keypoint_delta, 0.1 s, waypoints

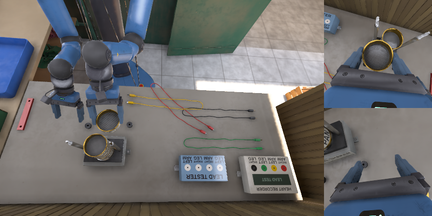R -350 700 226, -8 81 -58, -99 0 14, 94. L -139 543 170, 5 79 -61, -100 0 -7, 81. Camera 780, 9 92 38, 100 -10 0

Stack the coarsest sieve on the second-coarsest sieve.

R500500500 L461488487500500504480500492
